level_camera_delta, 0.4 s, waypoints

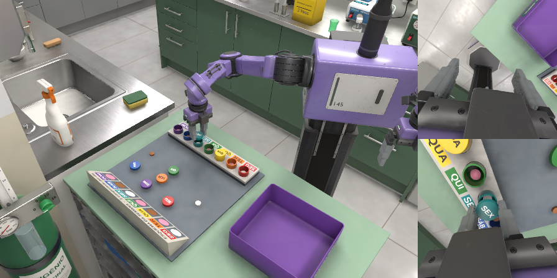R -29 871 992, 0 100 1, -81 0 -58, 37. L 501 640 627, 0 100 0, -98 0 17, 94. Base. Camera 1845, 1 67 74, 100 -1 0

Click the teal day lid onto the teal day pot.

R500515501500500500492 L500500500 B500500500
